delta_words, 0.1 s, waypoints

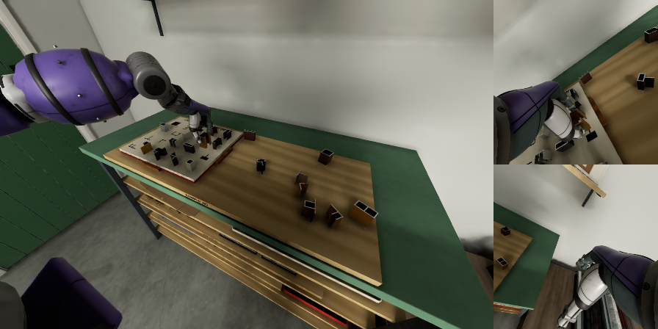R 422 26 -7, 0 100 0, 67 0 74, 96, tips 15 -12 123, 21 106 124, 4 106 125, -13 107 122. L -138 272 462, 2 100 0, -44 1 -90, 15, tips 15 -27 124, 15 -70 126, 6 -44 67, -10 -42 60. Base. Head 27 40. Camera 391, 0 64 77, 100 0 0

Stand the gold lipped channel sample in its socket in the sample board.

R right 0 L left 61 up 1 away 61 ccw 35 close 14t500493498i501506499m500500500r500501501 B500500500 E498495
